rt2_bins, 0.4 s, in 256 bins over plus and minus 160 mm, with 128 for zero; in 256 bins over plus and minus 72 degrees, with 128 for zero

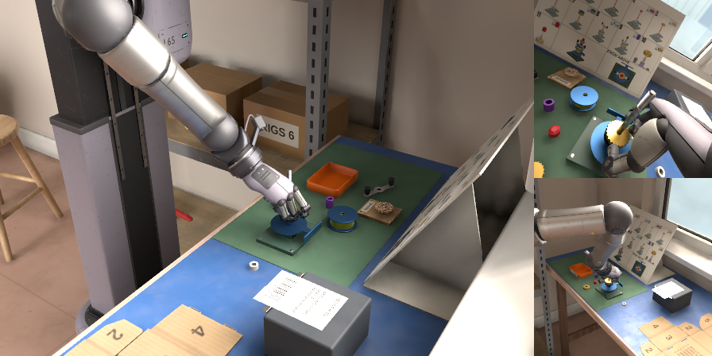R 448 -80 56, 6 37 -93, 99 -16 0, 29, tips 13 11 90, 13 68 92, 5 37 62, -9 34 56. Base. Camera 932 -831 652, -50 70 -51, 82 57 -1

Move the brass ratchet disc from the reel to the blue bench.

0 128 128 127 128 128 128 187 129 132 128 129 124 128 128 128 128 128 128 128 128 128 128
